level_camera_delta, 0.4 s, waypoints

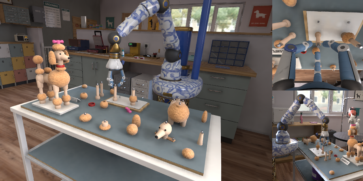R -112 258 889, 1 100 1, 57 0 -82, 33, tips 0 -25 146, 21 12 146, -21 12 146. Base. Camera 385, 2 31 95, 100 -5 0

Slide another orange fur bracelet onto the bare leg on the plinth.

R465514444499482501525t500489500i511506500m489506500
